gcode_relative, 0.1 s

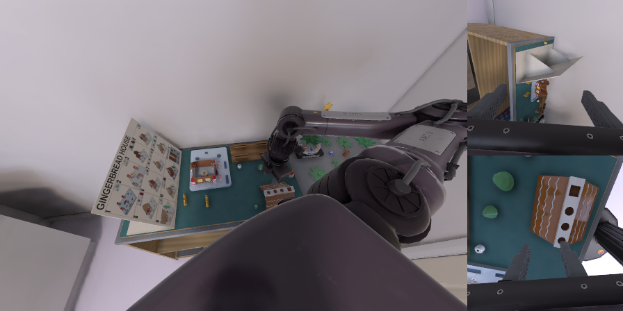R 273 -367 147, 0 0 -100, -98 22 0, 44. L 262 439 365, 66 -56 -50, 45 -23 86, 110. Base. Head -38 52. Camera 111 -46 713, 49 -38 -79, -61 -79 0

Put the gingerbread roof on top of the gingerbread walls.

T1 G91 G1 X-15.5 Y-5.6 Z-6.0 A0.0 B-0.1 C-4.4 S43.7
T2 G91 G1 X-0.6 Y-0.3 Z0.2
